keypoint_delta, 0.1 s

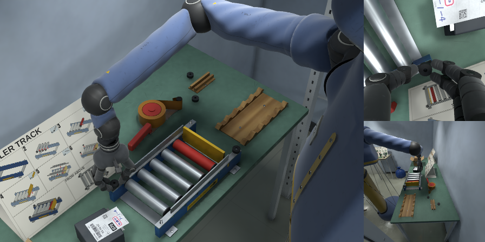R -211 1364 1042, 0 100 1, -94 0 -34, 25, tips 0 -25 176, 15 23 178, -15 23 178. Base. Camera 1460, 0 72 70, 100 -1 0

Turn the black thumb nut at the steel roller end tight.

R500499501492499519506499481t500500500i500501500m500500500 B500500500
